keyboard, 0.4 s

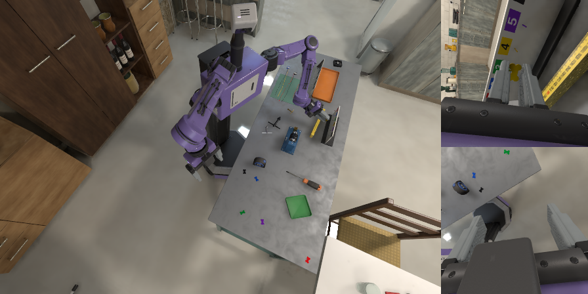R -48 660 257, 19 98 -10, -71 7 -70, 94. L 639 1025 716, 81 42 -41, -44 90 5, 18. Base. Camera 1119, -1 89 45, 100 1 0

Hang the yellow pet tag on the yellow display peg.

L> d11 f14 s18 i3 e1 l5 x1
